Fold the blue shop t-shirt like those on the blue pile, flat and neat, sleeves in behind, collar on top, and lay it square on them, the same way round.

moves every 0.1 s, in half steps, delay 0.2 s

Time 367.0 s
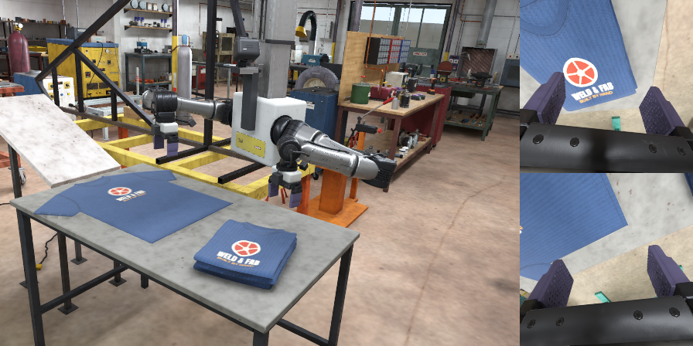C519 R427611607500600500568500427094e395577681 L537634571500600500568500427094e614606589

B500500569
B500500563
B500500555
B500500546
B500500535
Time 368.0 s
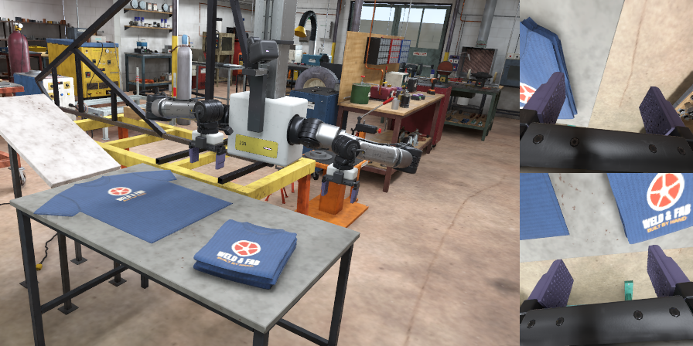C519 R462611584500600500588500452094e408577644 L578634586500600500588500452094e645606628

hold
hold
E493500
E474500
E445501
E412501
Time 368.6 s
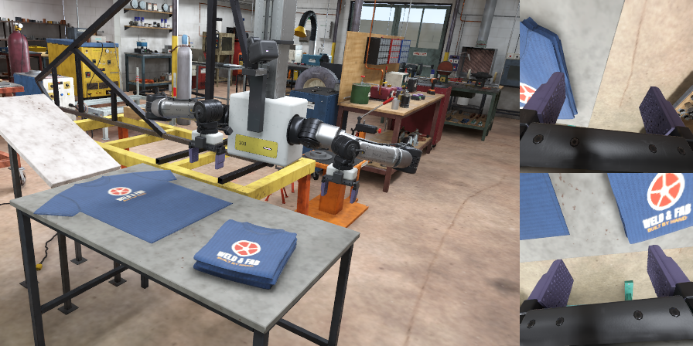C519 R462611584500600500588500452094e408577644 L577634586500600500588500452094e645606628

E382502
E359502
E346502
E344502
E352502
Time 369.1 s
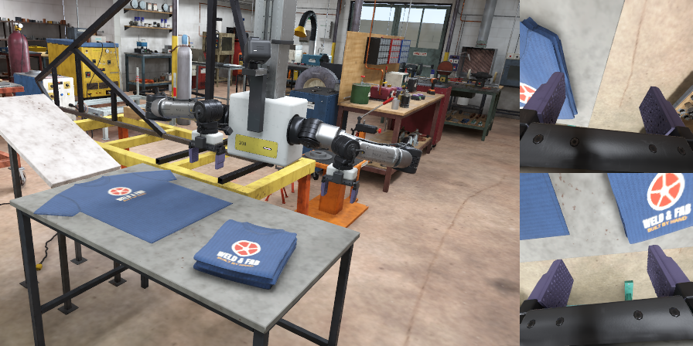C519 R462611584500600500588500452094e408577644 L577634586500600500588500452094e645606628

E371502
E399501
E434501
hold
hold
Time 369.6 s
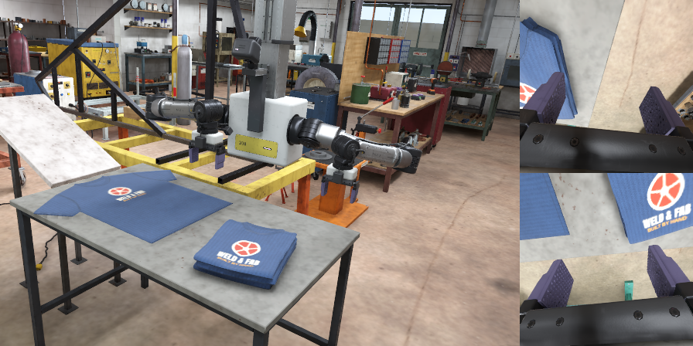C519 R462611584500600500588500452094e408577644 L577634586500600500588500452094e645606628

hold
hold
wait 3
R497500502
R493500504500498500500
R488502508
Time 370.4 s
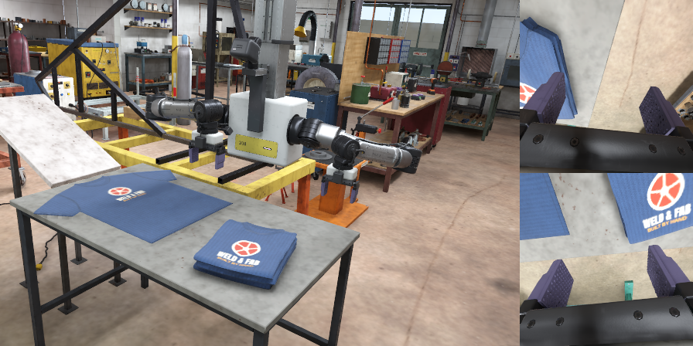C519 R462611584500600500588500452094e408577644 L577634586500600500588500452094e645606628

R483502511502496499500
R475502517503494501500
R468504521503492501500
R463506524503490501500
R457506529502490499500
